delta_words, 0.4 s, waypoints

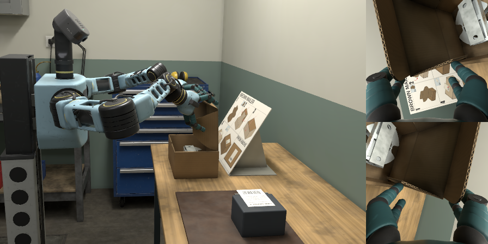R 90 296 1379, 67 53 51, 42 -85 32, 91, tips 19 -53 131, 19 54 131, -19 54 131, -19 -54 131. L 63 296 1603, 78 54 -33, -49 84 21, 92, tips 19 54 131, 19 -55 131, -19 -55 131, -19 54 131. Base. Camera 538, 1 23 97, 100 -3 0

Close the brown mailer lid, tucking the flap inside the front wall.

R left 37 down 32 near 5 tipaway 4 ccw 6 tipright 4 open 1t499499500i500500500m500500500r500500500 L left 37 down 32 near 5 tipnear 3 cw 6 tipright 5 close 1t500501500i500500500m500500500r500500500 B500500500
